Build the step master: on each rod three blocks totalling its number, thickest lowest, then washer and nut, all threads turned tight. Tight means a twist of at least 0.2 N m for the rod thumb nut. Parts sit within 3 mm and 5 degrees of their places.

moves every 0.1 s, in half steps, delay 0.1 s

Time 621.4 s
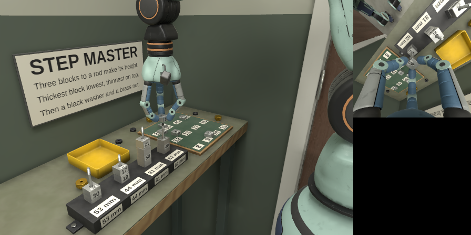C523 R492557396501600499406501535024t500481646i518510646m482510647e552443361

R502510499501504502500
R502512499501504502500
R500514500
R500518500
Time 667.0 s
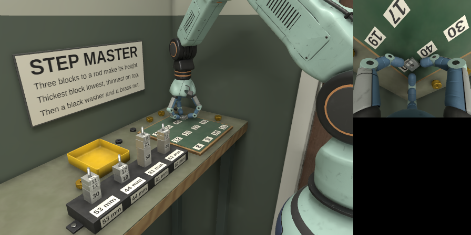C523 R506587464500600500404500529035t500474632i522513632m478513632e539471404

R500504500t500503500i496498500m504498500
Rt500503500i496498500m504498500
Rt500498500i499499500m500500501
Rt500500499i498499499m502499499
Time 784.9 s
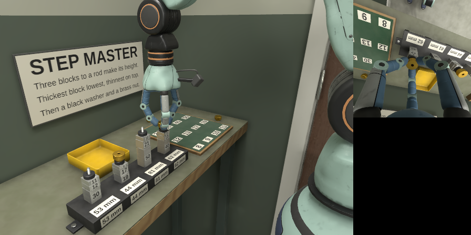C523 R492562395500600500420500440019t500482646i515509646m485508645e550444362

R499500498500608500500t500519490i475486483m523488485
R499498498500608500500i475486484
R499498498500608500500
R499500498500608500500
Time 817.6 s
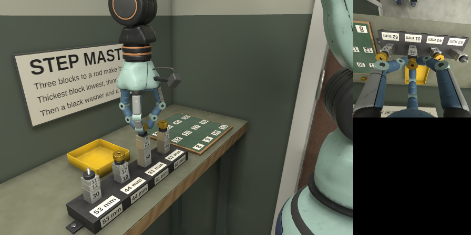C523 R481557380501600500407501462019t500483646i515509645m486510645e548444359

R500498500500618500500
R500498500500618500500
R500500500500620500500
R500500500501620502500
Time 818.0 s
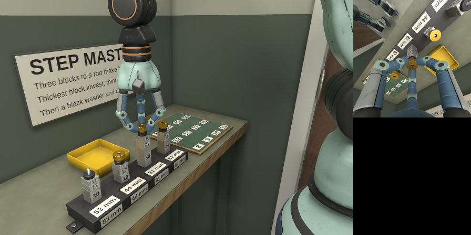C523 R481557380501600500412501548018t500483646i515509645m485509645e548444359

R499498498501618502500
R499498498500618500500
R498500501500620500500
R500500500500618500500
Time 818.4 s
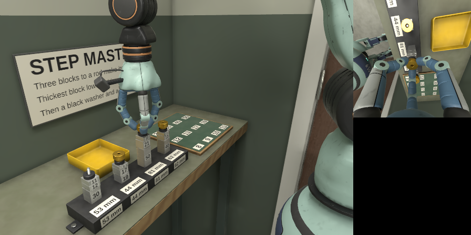C523 R481557380501600500482500598018t500483646i515509645m485509645e548444359

R500498500500618500500
R500500500500620500500
R500500500500620500500i479486486
R500498500502616499500
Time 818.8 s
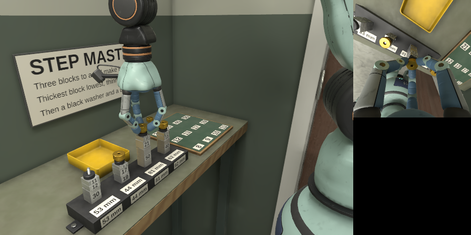C523 R481557380501600500566500575018t500483646i515509645m485509645e548444359

R498500501502618499500
R498500501500612500500t500515492i484489490m516488490
R500498500500580500500t500505498i494496497m506496497
R500500500500542500500t500499500i501500500m499500500
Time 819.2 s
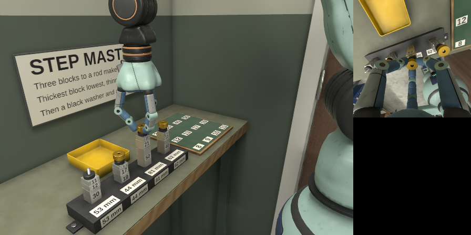C523 R481557380501600500600499502019t500483646i515509645m485509645e548444359

R500500500500508500500t500497500i502502500m497501500
R500500500500478500500t500496500i503502500m497501500
R500500500500436500500
R500500500500400500500
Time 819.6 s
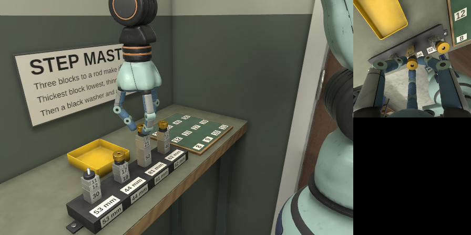C523 R481557380501600500600499504026t500479646i518511646m482511646e548444359

R500500500500384500500t500498500m499501500
R500500500500382500500t500498500i502501500m498501500
R500500500500382500500i502501501m498501501
R500500500500382500500
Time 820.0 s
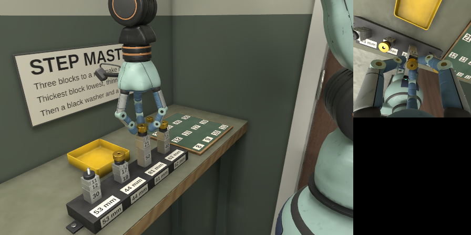C523 R481557380501600500562500579030t500477646i520512646m480512646e548444359

R500500500500382500500
R500500500500382500500t500499500m499500500
R500500500500382500500
R500500500500384500500
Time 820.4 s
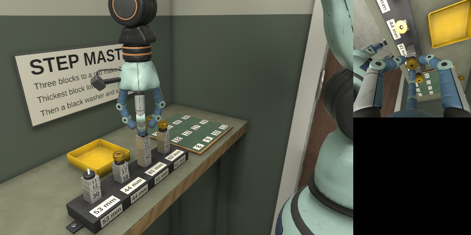C523 R481557380501600500477500597033t500476646i521513647m479512647e548444359

R500500500500380500500
R500500500499382498500
R500500500499382498500
R500500500500382500500
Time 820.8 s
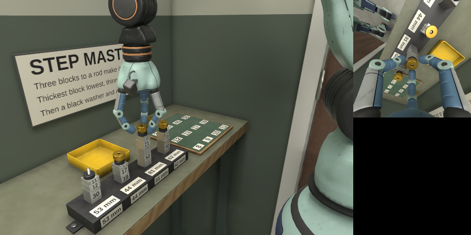C523 R481557380501600500410501543033t500475646i521513647m479512647e548444359

R500500500500384500500
R500500500500382500500
R500500500500380500500
R500500500500380500500
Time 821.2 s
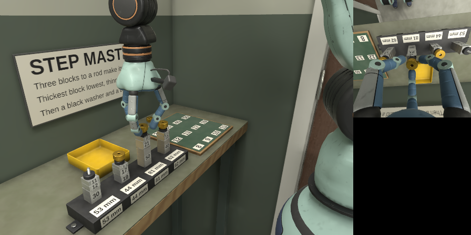C523 R481557380500600500410500457033t500475646i521513647m479512647e548444359

R500500500500382500500
R500500500500388500500t500504500i495497500m504498500
R500500500500418500500
R500500500500454500500t500504500i495497500m504498500
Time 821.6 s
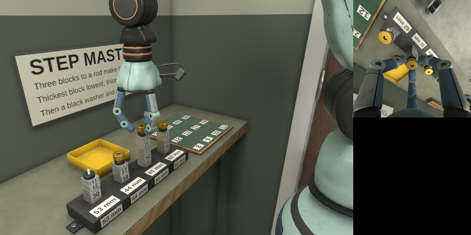C523 R481557380500600500472500404029t500477646i519511647m480511647e548444359

R500500500500478500500t500504500i495497500m504498500
Rt500504500i495497499m504498500
Rt500499500i498499499m501500500
Rt500507497i489493494m510494495
R500500500502508499500t500514493i480488488m519489489
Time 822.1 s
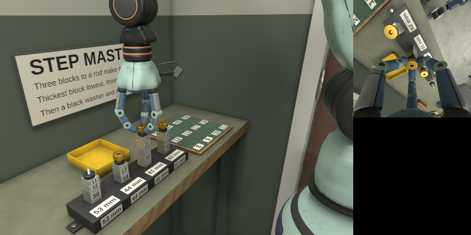C523 R481557380500600500486500401022t500481647i516510647m483510647e548444359

R498500501502544499500t500520489i474484482m525486483
R500500500500584500500t500516492i478487486m521487487
R501500502498602501500t500512494i482489489m515490490
R501500502500606500500t500514493i480488488m517488489
